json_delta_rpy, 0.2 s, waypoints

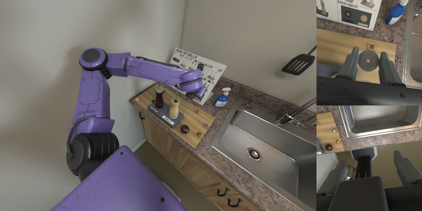R 552 -199 487, 0 0 -100, 0 -100 0, 94. L 553 171 225, 65 -1 -76, -1 -100 0, 40. Base. Head 41 49. Camera 109 52 603, 50 43 -75, 66 -75 0

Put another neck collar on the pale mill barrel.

{"right": {"position": {"x": 0.0, "y": -0.1, "z": 0.1}}, "left": {"position": {"x": -32.6, "y": 37.8, "z": 44.9}, "rotation": {"roll": 0.3, "pitch": 0.4, "yaw": -1.2}, "grip": 0.01}, "base": {"forward": 0.1, "left": 0.0, "turn_left": 0.0}}
